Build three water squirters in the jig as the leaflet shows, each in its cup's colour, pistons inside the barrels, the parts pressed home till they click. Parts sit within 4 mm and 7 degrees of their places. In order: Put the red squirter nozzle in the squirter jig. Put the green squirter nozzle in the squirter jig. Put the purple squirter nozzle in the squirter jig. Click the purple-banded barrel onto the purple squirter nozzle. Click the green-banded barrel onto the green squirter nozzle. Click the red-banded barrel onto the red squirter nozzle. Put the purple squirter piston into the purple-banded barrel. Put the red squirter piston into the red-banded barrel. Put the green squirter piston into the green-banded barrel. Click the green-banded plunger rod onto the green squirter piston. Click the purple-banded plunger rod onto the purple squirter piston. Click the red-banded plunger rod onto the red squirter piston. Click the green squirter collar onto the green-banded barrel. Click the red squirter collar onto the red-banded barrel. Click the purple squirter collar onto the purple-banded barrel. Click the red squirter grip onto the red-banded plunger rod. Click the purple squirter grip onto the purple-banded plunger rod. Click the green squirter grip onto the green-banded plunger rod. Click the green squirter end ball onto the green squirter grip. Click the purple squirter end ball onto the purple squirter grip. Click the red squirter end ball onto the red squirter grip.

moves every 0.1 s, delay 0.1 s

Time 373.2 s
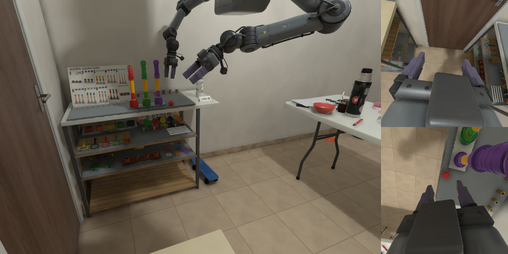C524 R463576624485598487435500576058e490459691 L497543465425562479473500596094e624487460

R499552502497522505500
R499551502498519504500
R500544500499513503500
R499534499499506502500
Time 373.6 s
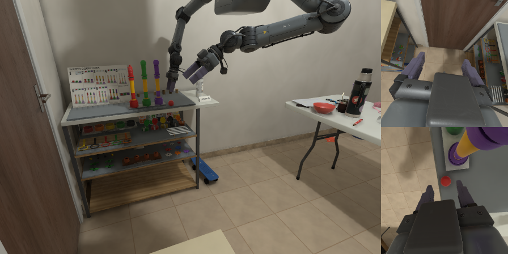C524 R463598625476596490462500592058e488471684 L497543465425562479473500596094e624487460

R499523500500502501500
R500514500
R500507500
hold
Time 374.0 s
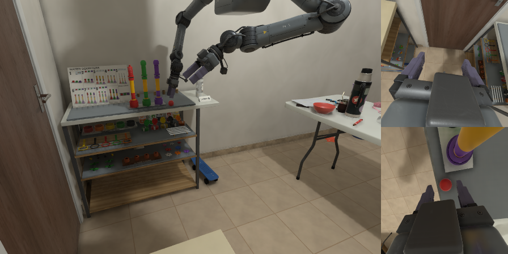C524 R463608625474596490465500594058e488479679 L497543465425562479473500596094e624487460

hold
hold
hold
R500506501
R500514501
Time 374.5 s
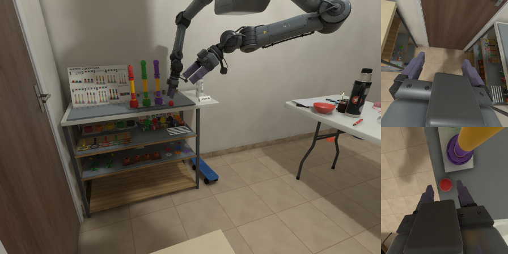C524 R463608625474596490465500594058e488480679 L497543465425562479473500596094e624487460

R500523500e497513487
R500528500e497517483
R500524500e499515486
R501516500500500500460
